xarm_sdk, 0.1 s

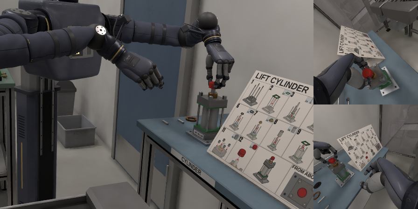R 494 -64 205, 12 70 -71, 99 -17 0, 11, tips 15 28 124, 15 65 125, 6 43 74, -10 40 66, -21 39 60. L 592 151 198, 0 0 -100, -87 49 0, 25, tips 14 -26 124, 23 -66 125, 6 -66 125, -10 -43 56, -22 -42 51. Base. Camera 1055 -956 427, -51 82 -26, 84 54 9
right.set_servo_cartesian([494.0, -63.6, 205.4, 179.9, -45.1, 80.5])
right.set_gripper_position(100)
right.move_thumb(14.7, 27.9, 124.4)
right.move_index(15.0, 65.1, 125.0)
right.move_middle(6.2, 43.2, 73.9)
right.move_ring(-9.6, 40.1, 65.7)
right.move_little(-20.9, 39.2, 59.5)
left.set_servo_cartesian([592.4, 150.6, 198.0, -180.0, 0.1, -119.7])
left.set_gripper_position(223)
left.move_thumb(14.4, -26.1, 124.3)
left.move_index(23.1, -66.1, 125.0)
left.move_middle(5.8, -66.3, 125.0)
left.move_ring(-9.9, -42.9, 55.7)
left.move_little(-21.9, -41.8, 50.6)
base.move(0.0, 0.0, 0.0)

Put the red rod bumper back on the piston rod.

right.set_servo_cartesian([494.3, -63.6, 205.3, 180.0, -45.1, 80.5])
right.set_gripper_position(102)
right.move_thumb(14.8, 27.8, 124.4)
right.move_index(14.9, 65.0, 125.0)
right.move_middle(6.6, 43.4, 73.5)
right.move_little(-21.6, 39.3, 59.5)
left.set_servo_cartesian([592.6, 150.6, 191.9, -180.0, 0.0, -119.7])
left.set_gripper_position(89)
left.move_thumb(16.5, -49.3, 117.3)
left.move_index(21.6, -54.3, 121.5)
left.move_middle(5.5, -55.1, 120.8)
left.move_ring(-10.0, -43.1, 55.5)
left.move_little(-21.3, -41.0, 51.0)
